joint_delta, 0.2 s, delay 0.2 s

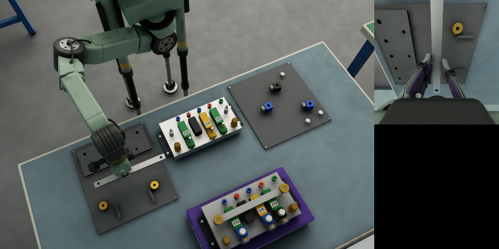R joints 82 113 -83 88 -68 97 99, 662 -302 94, 0 -1 -100, 100 -1 0, 20. Torso joints 574. Base. Camera 1079 -246 1149, -41 17 -90, 41 91 -2

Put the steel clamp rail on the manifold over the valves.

R495492615645537548685480 B500500500
